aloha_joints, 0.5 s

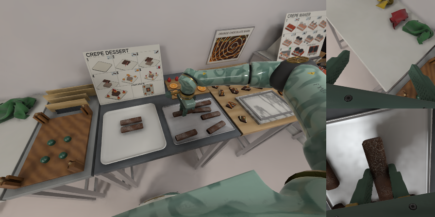R joints 89 42 -106 95 -120 83 -61, 479 -225 53, -1 0 -100, 100 4 0, 27. L joints 118 129 -74 127 101 -101 -119, 240 641 372, 58 50 -65, 65 -76 -1, 102. Torso joints 377. Base. Head -15 50. Camera 127 -20 549, 62 -17 -77, -26 -97 0
[2.057, 2.255, -1.295, 2.208, 1.764, -1.754, -2.071, 0.93, 1.557, 0.734, -1.858, 1.660, -2.098, 1.450, -1.069, 0.25, 0.377, 0.000, 0.000, 0.000, -0.262, 0.873]

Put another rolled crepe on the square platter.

[2.057, 2.255, -1.295, 2.208, 1.764, -1.754, -2.072, 0.93, 1.578, 0.742, -1.856, 1.675, -2.090, 1.472, -1.076, 0.24, 0.377, 0.000, 0.000, 0.000, -0.261, 0.873]
